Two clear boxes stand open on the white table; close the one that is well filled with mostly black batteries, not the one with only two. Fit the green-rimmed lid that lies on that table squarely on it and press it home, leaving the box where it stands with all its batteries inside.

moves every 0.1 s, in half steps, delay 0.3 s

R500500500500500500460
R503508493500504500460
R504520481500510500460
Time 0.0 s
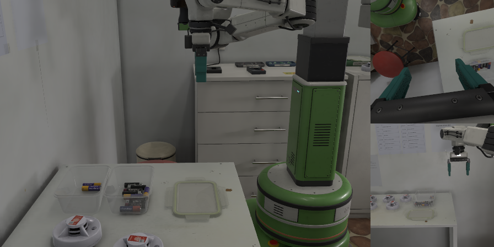C518 R510554525500600500501500400094e587507552

R506536464500520500500
R508552447500528500460
R512562438500534500460e494544485
R513566433500536500500e492542485
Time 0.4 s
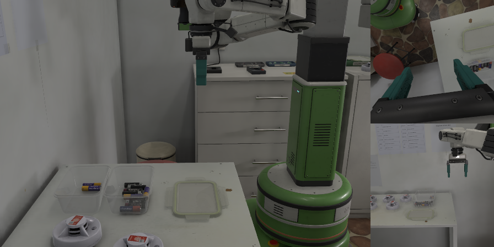C518 R510558521500600500493500400078e587510550

R513566431498536500500e488540484
R511568432498536500500e486538485
R511570434498536500500
R513572433498536500500
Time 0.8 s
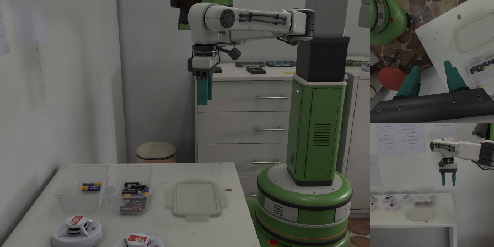C518 R513572507500600501468501405042e585520547

R513578433498536500500
R510584438498534500500
R508588447498528500500e476542485
R508588457498522500500
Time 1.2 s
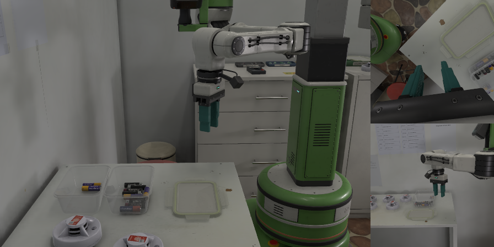C518 R515588492500600501444500417038e581530543

R506578472498514499500
R501560487498508499500
R499534496
hold
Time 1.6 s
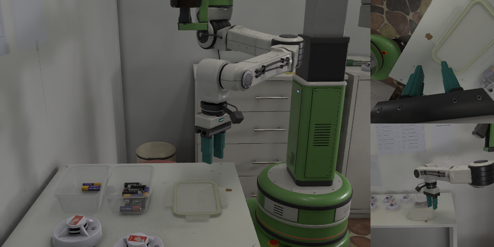C518 R517606483500600501431500428038e576539540

hold
hold
hold
hold
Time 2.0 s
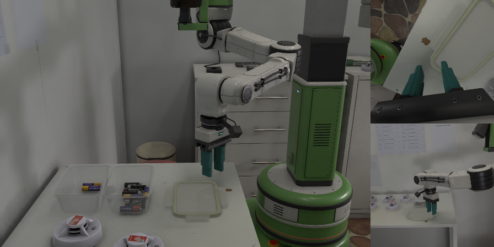C518 R517611483500600500430500429038e575542540

R498512499
R495524495502500501500
R495528495
R497524497
R498522500
R498518500
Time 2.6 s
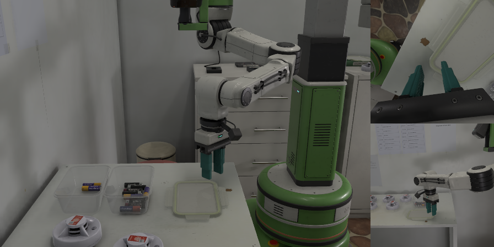C518 R516614482500600501430500429038e574544540

R500510500
Re500494498
hold
R500500500500498500462
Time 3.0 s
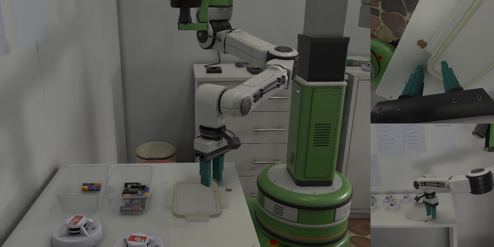C518 R516618482500600501430500429038e573546540

hold
hold
hold
hold
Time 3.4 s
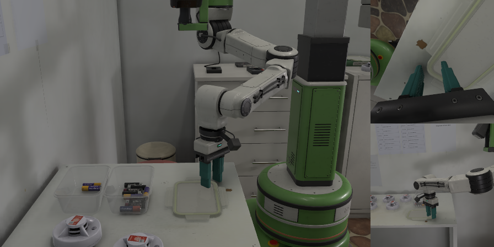C518 R516618482500600501430500428038e573545540

hold
hold
hold
hold
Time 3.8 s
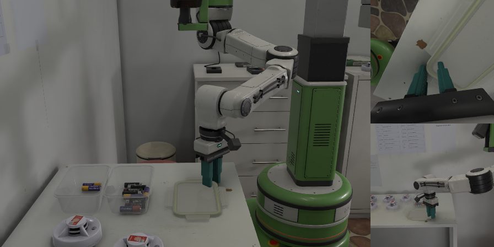C518 R516618482499600500430500428021e573545540

hold
R500480500
R500456500
R500430500
R494420501
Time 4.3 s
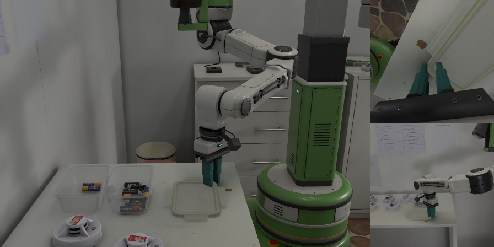C518 R516617482500600501430500428019e573545540

R471422501e491454490
R445438501
R418464501
R403490500
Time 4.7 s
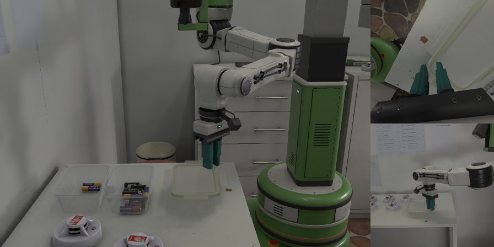C518 R514602482499600500431500428019e573537539

R395502500e424498466
R395502500498498500500
R401504498
R412510500
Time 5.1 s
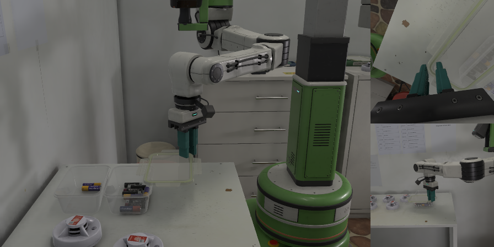C518 R494597482500600501430501428019e560535532

R436518500
R465522500
R487516499
hold
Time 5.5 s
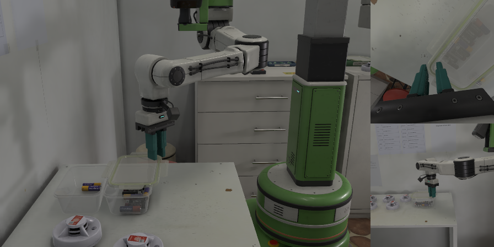C518 R476600482500600501431500428019e544536527

hold
hold
R500502500500496500500
R500506500
R500508500500496502500
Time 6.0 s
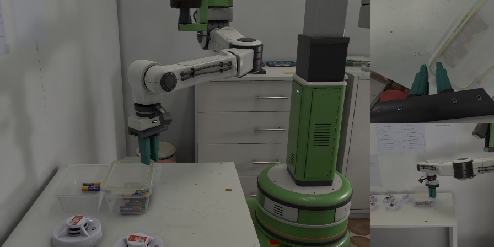C518 R474602482500600500431500428019e543538527

R500508500
R500506500e500498500
R500506500500500500513
hold
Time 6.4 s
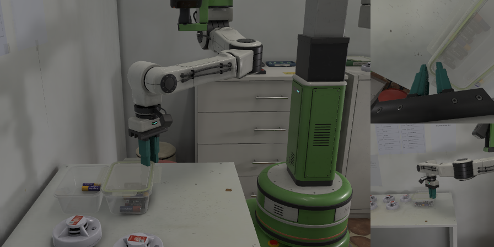C518 R474604482499600501433500426019e543539527

hold
hold
hold
hold
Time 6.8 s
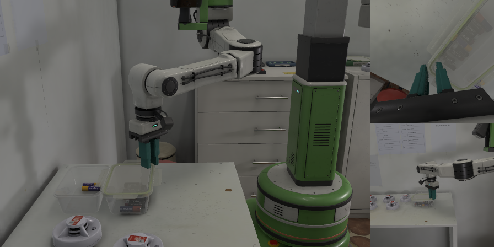C518 R474605482499600501433500426019e543539527

R500500502
hold
hold
hold
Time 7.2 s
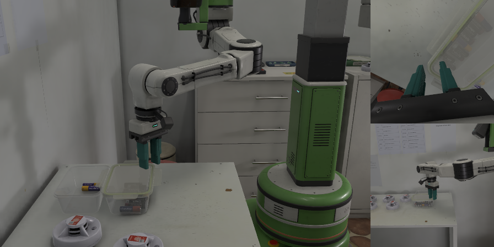C518 R474605482499600501433500426032e543539527

R499480496
R495464489498500500500
R483466463490500502500
R470484435483500506468
R463494422481500506500
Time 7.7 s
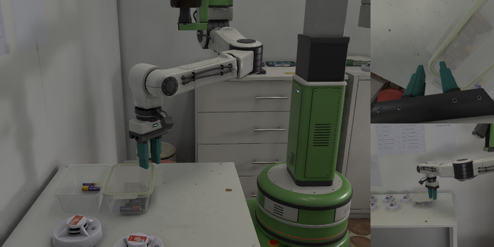C518 R474601481499600500433499426032e543537527

R466502426481500506500e454498494
R474512449487500505500e467500498
R487524470490498502500
R495528487
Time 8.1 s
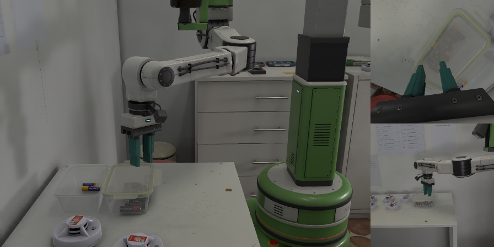C518 R467599466495599488433488426032e533536526

R499524496498500500500
R500522500
R500520500
R500524498
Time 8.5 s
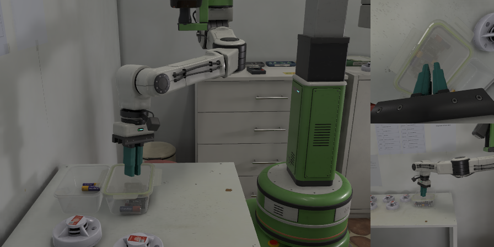C518 R465604462494599484434484427000e531538526

R500530498
R500530498
R500526500
R500512500
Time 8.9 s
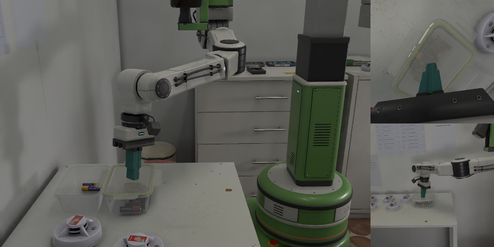C518 R465605462493599484434484427000e530539526

R500494502500500498536
R500476502
R500464500
R500472500498500500500
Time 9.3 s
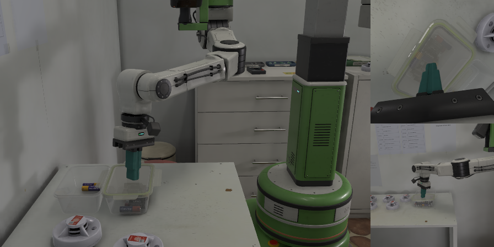C518 R465605462493599485434484427000e530539526

hold
hold
hold
hold
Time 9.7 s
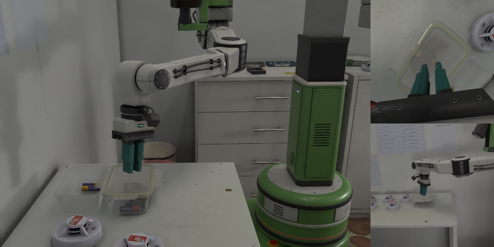C518 R465600462493598484434484427030e531537526

hold
R508500515504500499500
R516500533507500496500
R525500554513500495500e533492502
R528500567517500494500
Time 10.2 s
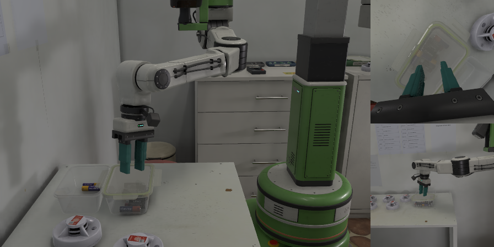C518 R466600463494599485434484427036e532537526

R532502566517500494500
R528506559515500494500
R517512539511500495500
R509516521
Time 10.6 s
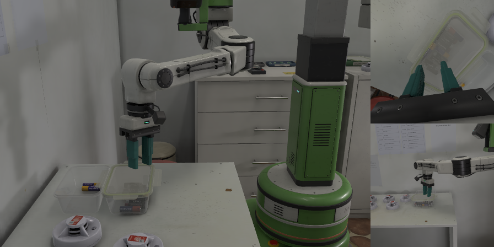C518 R471600474497600494434493426036e540536527

R502520510
R501520504
R500514500
hold
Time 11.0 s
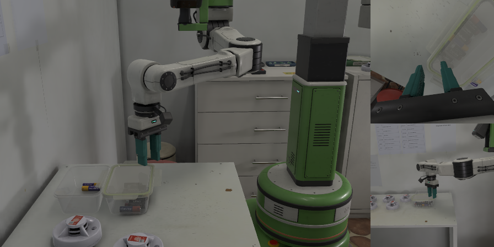C518 R474603482500600500433500425036e543538527

hold
R500500500500500500496
hold
hold
hold
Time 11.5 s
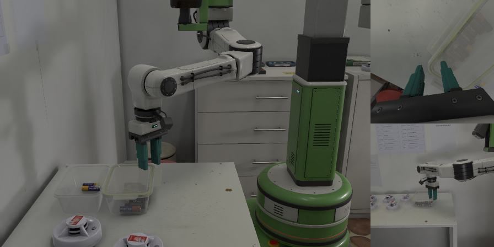C518 R474605482500600500433500425036e543539527

R502500500500500500496
hold
R500500500500500500496
hold
R500500502500500500496
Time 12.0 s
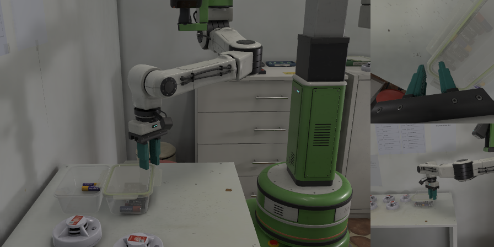C518 R474605482500600500433500425029e543539527

hold
R500500500502500500496
hold
R500500500500500500500
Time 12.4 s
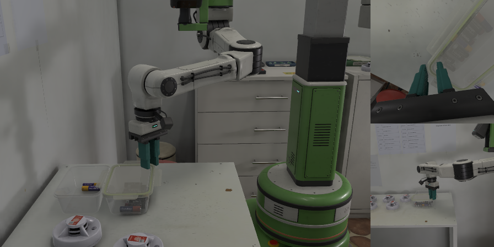C518 R474605482500600500433499425021e543539527

hold
hold
R500494500
R500490500
hold
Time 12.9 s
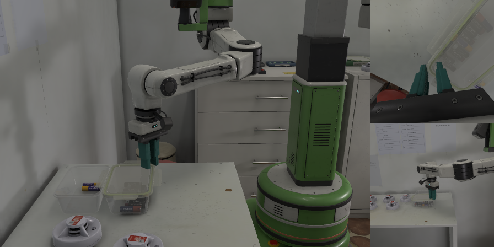C518 R474605482500600500433500425020e543539527

hold
hold
hold
hold
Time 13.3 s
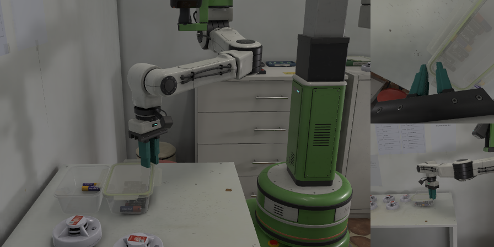C518 R474604482500600501433500425020e542539527

hold
hold
hold
hold
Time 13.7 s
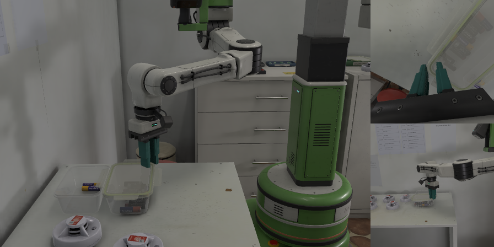C518 R474604482500600500433500425020e542539527

hold
hold
hold
hold
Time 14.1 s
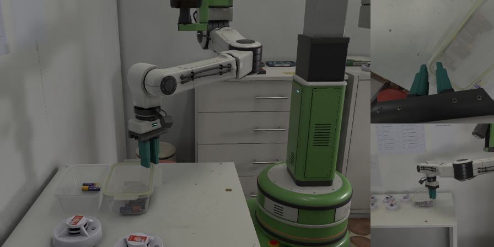C518 R474604482500600500433500425020e542539527

hold
R500502500
R500504500500500500516
hold
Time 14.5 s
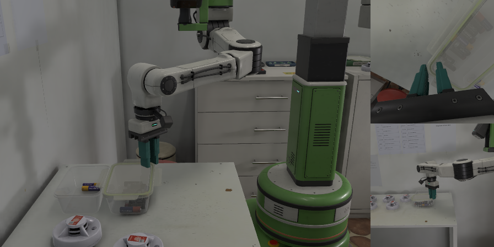C518 R474604482500600500433500425020e542539527

R500502500
hold
hold
hold
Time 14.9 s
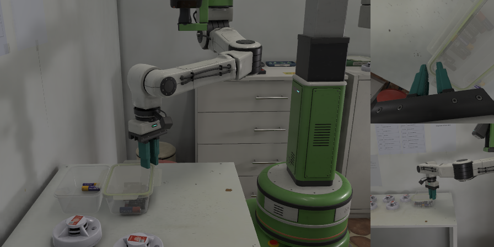C518 R474605482500600500433500425027e542539527

R500496502
R500484502e502486500
R502466501500500500540e506472499
R503446505500500500540
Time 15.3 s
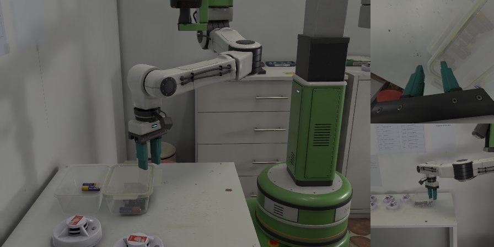C518 R474605482500600500433500425036e542539527

R505434513500500500540
R511428530500500500540
R519432547500500500540
R521438557500500500540
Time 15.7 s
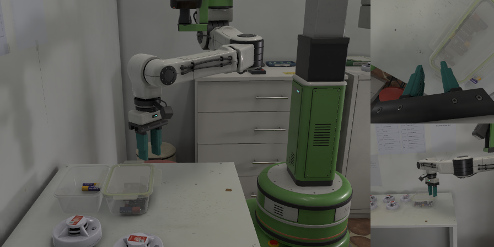C518 R475592484500600500433500425047e544533527

R519444557500500500533e542468513
R517458545e529470510
R511472530
R506488515
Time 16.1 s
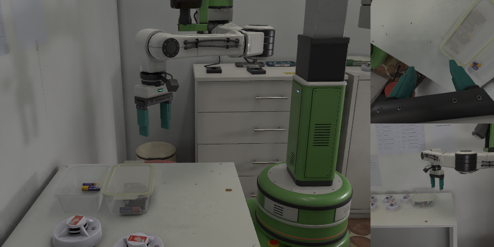C518 R479581494500600499433499425079e553526529

hold
hold
hold
R500500502
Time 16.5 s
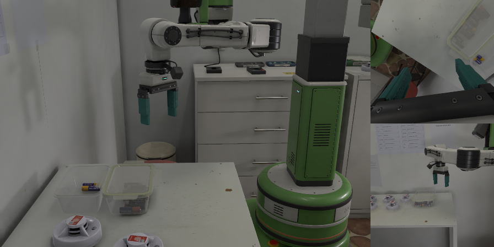C518 R480577498500600500433500425094e556523530

hold
hold
hold
hold
hold
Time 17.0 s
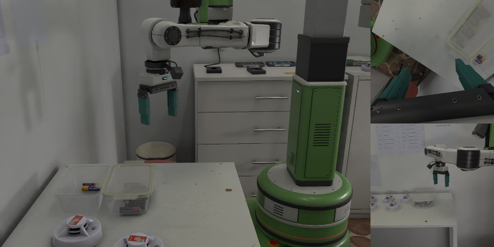C518 R480577498500600500433500425094e556524530

hold
hold
hold
hold
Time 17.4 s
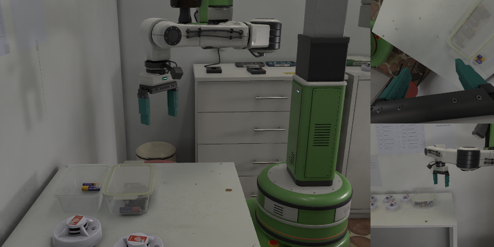C518 R480577498500600500433500425094e556524530

hold
hold
hold
hold
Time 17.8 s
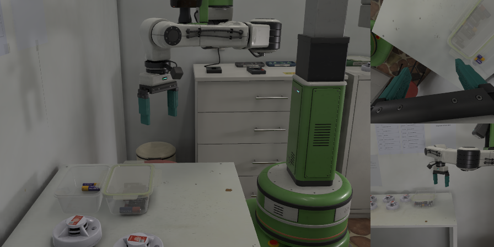C518 R480577498500600500433500425094e556524530

done
